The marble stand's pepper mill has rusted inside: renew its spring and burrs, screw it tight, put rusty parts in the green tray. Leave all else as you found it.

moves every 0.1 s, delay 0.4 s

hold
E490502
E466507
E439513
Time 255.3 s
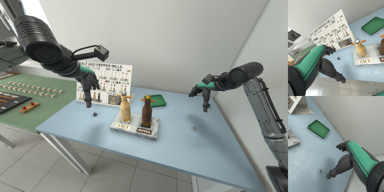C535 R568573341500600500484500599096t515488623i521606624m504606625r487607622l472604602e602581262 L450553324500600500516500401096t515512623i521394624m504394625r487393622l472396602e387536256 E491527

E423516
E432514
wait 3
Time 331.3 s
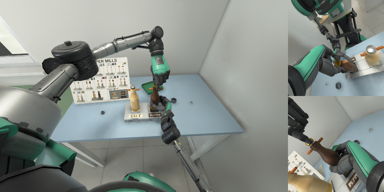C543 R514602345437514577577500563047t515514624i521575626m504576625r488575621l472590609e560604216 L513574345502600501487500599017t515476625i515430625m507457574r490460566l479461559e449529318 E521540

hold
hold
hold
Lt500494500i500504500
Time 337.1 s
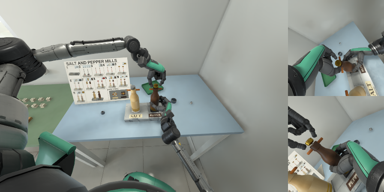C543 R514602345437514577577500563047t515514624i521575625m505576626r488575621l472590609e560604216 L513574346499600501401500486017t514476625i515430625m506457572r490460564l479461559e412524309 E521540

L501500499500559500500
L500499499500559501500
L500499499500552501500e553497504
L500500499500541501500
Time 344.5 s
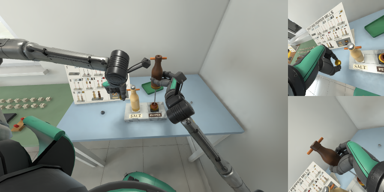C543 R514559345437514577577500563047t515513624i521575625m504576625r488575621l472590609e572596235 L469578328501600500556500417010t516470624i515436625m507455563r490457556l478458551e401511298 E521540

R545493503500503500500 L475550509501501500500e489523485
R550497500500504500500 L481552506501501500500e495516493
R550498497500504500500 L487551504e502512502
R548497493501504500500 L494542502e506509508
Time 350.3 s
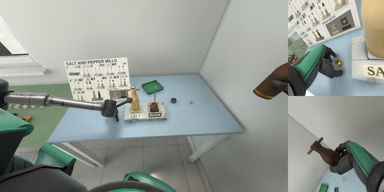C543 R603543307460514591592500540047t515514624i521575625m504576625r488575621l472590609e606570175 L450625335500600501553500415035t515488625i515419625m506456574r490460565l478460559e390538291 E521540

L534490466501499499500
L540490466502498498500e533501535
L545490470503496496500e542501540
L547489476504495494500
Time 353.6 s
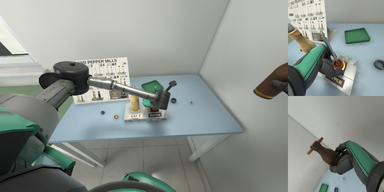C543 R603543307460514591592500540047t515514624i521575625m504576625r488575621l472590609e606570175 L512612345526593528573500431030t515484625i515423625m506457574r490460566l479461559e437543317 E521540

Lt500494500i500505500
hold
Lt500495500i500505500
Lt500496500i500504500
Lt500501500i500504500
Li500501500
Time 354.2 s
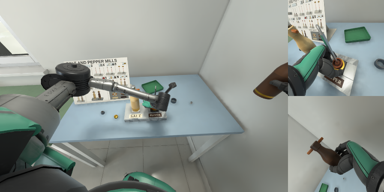C543 R603543307460513591592500540047t515514624i521575625m504576625r488575621l472590609e606570175 L512613346526593528573500431030t515484624i515422625m506456575r490460566l479461560e438545317 E521540

Lt500495499i500504499m500500499r500500499l500500499
Lt501489498i501508498m500500497r500500497l501500497
Lt501486498i502512498
Lm500500497r500500497l501499497
Li501512498m500500497r500500497l501500497
Li501513497m500500497r500500497l500500498
Lm500500497r500500497l500500498
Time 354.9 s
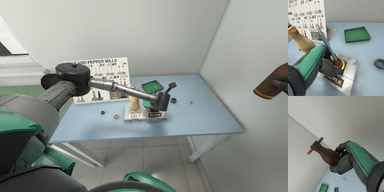C543 R603543307460514591592500540047t515513624i521575625m504576625r488575621l472590609e606570175 L512613346526593528573500431022t515480624i515429625m507456573r490460565l479461559e438545317 E521540

hold
Lm500500497r500499497l500499498
L500498500
L500490500t501487497m500500497r500499498l500499498
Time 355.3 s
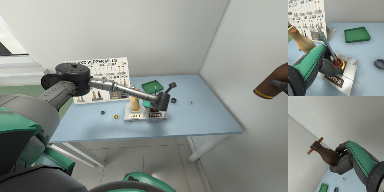C543 R603543307460513591592500540047t515514624i521575625m504576625r488575621l472590609e606570175 L512613346526593528573500431021t515479624i516429625m507456569r490460561l479461555e438545317 E521540

L500478500
L500465500m500499498r499499499l500499499e494484501
L500456500e494480501
L499451500e494477501
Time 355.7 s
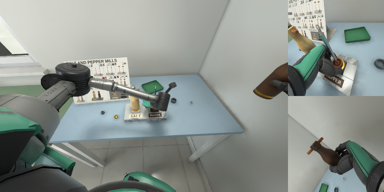C543 R603543307460514591592500540047t515513624i521575625m504576625r488575621l472590609e606570175 L512613346526593528573500431021t515479624i516429625m507456566r490459558l479460553e438545317 E521540

L499451499m500499499r500499499e495479501
L500452500e496479500
L500452501e497480499
L500451501e498480499
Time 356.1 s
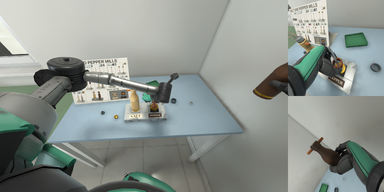C543 R603543307460513591591500540047t515513624i521575625m504576625r488575621l472590609e606570175 L512599346526592528573500431022t515479624i516429625m507455563r490458557l478459551e436540317 E521540

L498454501e497483499
L494464508499501500500e494487498
L487476517e487490496
L478492529498502502500e478496494
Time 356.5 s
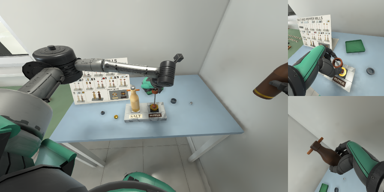C543 R603543307460513591591500540047t515514624i521575625m504576625r488575621l472590609e606570175 L512579346526592528573500431022t515479624i516429625m507454563r490457556l478458551e434531317 E521540

L470502538498503502500e474500492
L467513543498504503500e474506492
L467523542498504503500e478510493
L472534538497505503500e482513494
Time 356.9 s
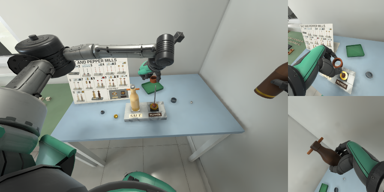C543 R603542306460514591592500540047t515514624i521575625m504576625r488575621l472590609e606569175 L508566350526593526572500431022t515479624i516429625m507454563r490457556l478459551e430524316 E521540

L476541532497505503500e489512496
L482549524498505503500
L487550517498504503500
L492543510499503502500
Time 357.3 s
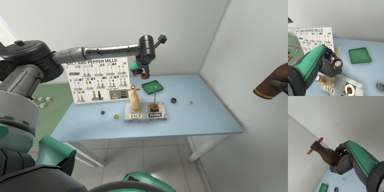C543 R603542307460514591592500540047t515513624i521575625m504576625r488575621l472590609e606570175 L496572366523595521568500427022t515479624i516429625m507454563r490457556l478459551e421527313 E521540

L496531505499502502500
L499517501
Rt502518497i500490498r499499500
hold
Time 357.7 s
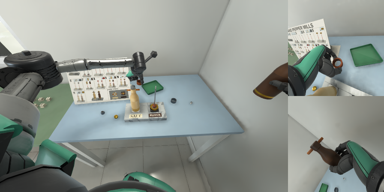C543 R603543307460514591592500540047t515513624i521575625m504576625r488575621l472590609e606570175 L489591376520597516563499423022t515479624i516429625m507454563r490457556l478458551e418533312 E521540

hold
B502501498
B509505493
B519511485
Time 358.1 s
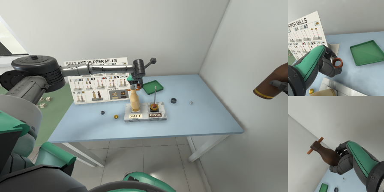C543 R603543307460514591592500540047t515514624i521575625m504576625r487575622l472590609e606570175 L488598376519597515562500422022t515479624i516429625m507454563r490457556l478458551e419536313 E521540

B528515479
B534518475
B536519474
B533518474
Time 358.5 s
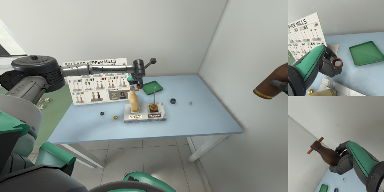C543 R603542307460513591592500540047t515514624i521575625m504576625r487575622l472590609e606570176 L488597377519597516562500422022t515479624i516429625m507454563r490457556l478458551e418536313 E521540

B527514479
B518509486
Rt500518497r501498500 B508504494
L500498497
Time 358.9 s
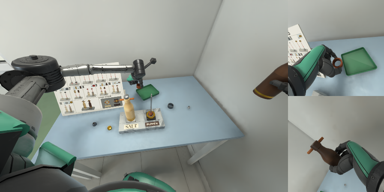C544 R603543306460514591592500540047t515514624i521575625m504576625r487575622l472590609e607570173 L488598376519597515562500422022t515479624i516429625m507454563r490457556l478458551e418536309 E521540

hold
hold
hold
hold
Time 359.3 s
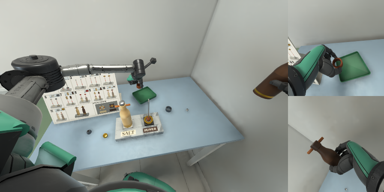C544 R603543306460514591592500540047t515514624i521575625m504576625r487575622l472590609e606570174 L488598376519597515562500422022t515479624i516429625m507454563r490457556l478458551e419536312 E521540

hold
hold
L500500499
L499509499
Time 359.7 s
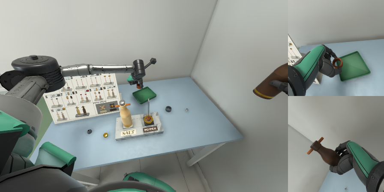C543 R603543307460514591592500540047t515514624i521575625m504576625r487575622l472590609e606570175 L488598376519597515562500422022t515479624i516429625m507454563r490457556l478458551e419536312 E521540

L499520500
L498534500
L498542500
L499539499
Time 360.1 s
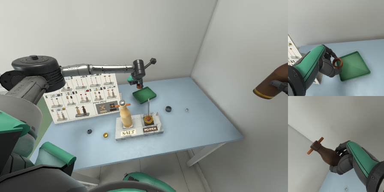C543 R603543307460513591592500540047t515514624i521575625m504576625r487575622l472590609e606570175 L488598377519597515562500422022t515479624i516429625m507454563r490457556l478458551e419536313 E521540

L500528499e506509501
L500514500e504503501
L499504500e500500500
hold
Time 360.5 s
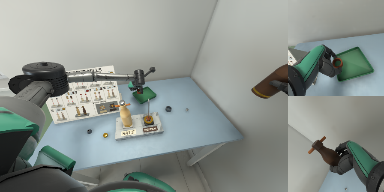C543 R603543307460514591592500540047t514514624i521575625m504576625r487574622l472590609e606570175 L487612376519597515562500422022t515479624i516429625m507454563r490457556l478458551e420541313 E521540

Rt502518498r500498500
L500499500
hold
hold
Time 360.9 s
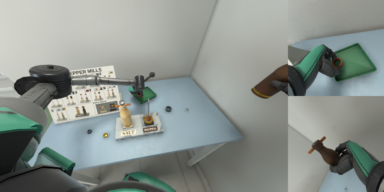C543 R603543307460514591592500540047t514514624i521575625m504576625r487574622l472590609e606570175 L487618376519597515562500422022t515479624i516429625m507454563r490457556l478458551e422544313 E521540

hold
L500502500
L501504500
L501505500
L501505501
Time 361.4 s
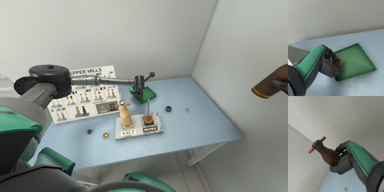C543 R603543307460514591592500540047t514514624i521575625m504576625r487574622l472590609e606570175 L487618376519597515562500422022t515479624i516429625m507454563r490457556l478458551e422544313 E521540

L500505500
L500505500
L500505499
Rt503518497r500497500 L500506500
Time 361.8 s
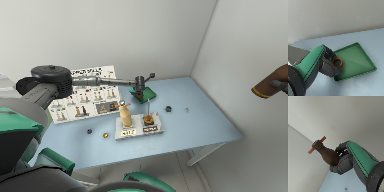C543 R603543307460514591592500540047t514514624i521575625m504576625r487574622l472590609e606570175 L488620377519597515562500422022t515479624i516429625m507454563r490457556l478458551e422544313 E521540

L500506500
L500505500
L500505500
L500505499
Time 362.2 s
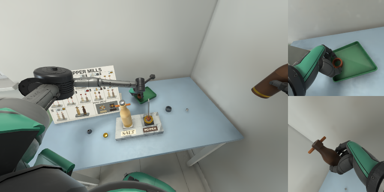C543 R603543307460514591592500540047t515514624i521575625m504576625r487574622l472590609e606570175 L488622377519597515562500422022t515479624i516429625m507454563r490457556l478458551e423545313 E521540

L500506499
L500506499
L500499500
Rt500518497i499489498r500497499 L500498500
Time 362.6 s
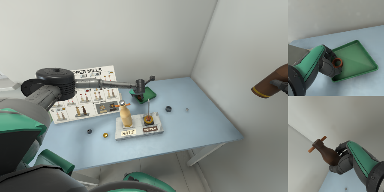C543 R603543307460514591592500540047t516514624i521575625m504575625r487573622l472590609e606570175 L488624377519597515562500422022t515479624i516429625m507454563r490457556l478458551e424547313 E521540

hold
hold
hold
hold
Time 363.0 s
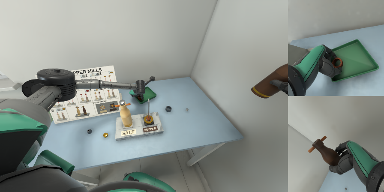C543 R603543307460513591592500540047t516514624i521575625m504575625r487573622l472590609e606570175 L488625377519597515562500422022t516479624i516429625m507454563r490457556l478459551e424547313 E521540

Lt500493499i500507499
Lt500499500i500501500
Lt500501500i500499500
Lt500501500i500499500
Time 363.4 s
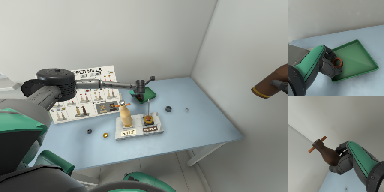C543 R603543307460513591592500540047t516514624i520575625m504575625r487573622l472590609e606570175 L488625377519597515562500422022t516479624i516429625m507454563r490457556l478458551e424547313 E521540

Lt500502500i500498500
Rt499518497 Lt500502500i500498500
Lt500503500i500497500
Lt500502500m500501504r500501502l500501502
Li500498500m500502507r500502506l501503503
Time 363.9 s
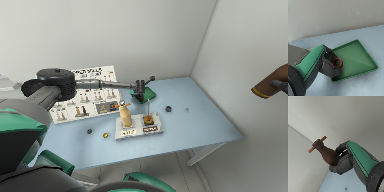C543 R603543307460513591592500540047t516514624i520575625m504575625r487573622l472590609e606570175 L488625377519597515562500422025t515481624i515427625m507454563r490457556l478458551e424547313 E521540

Lm500502507l501502505
L499495500m500500506
L499485500m500500505r500500502l500501503
L500475500r500500502l500500502
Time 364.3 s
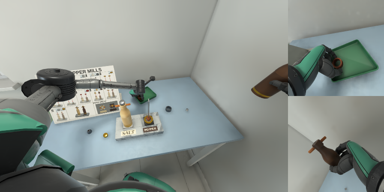C543 R603543307460513591592500540047t515514624i520575625m504575625r487573622l472590609e606570175 L488625377519597515562500422029t515483624i515424625m507455565r490458558l478459552e424547313 E521540

L500472500r500500502
L500476499r500500502l501500502
L500487499r500500502
Ll500500501
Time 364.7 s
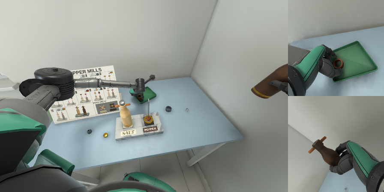C543 R603543307460514591592500540047t515514624i520575625m504575625r487573622l472590609e606570175 L488621377519597515562500422029t515484624i515423625m507457573r490459563l479462557e423546313 E521540

hold
hold
hold
hold
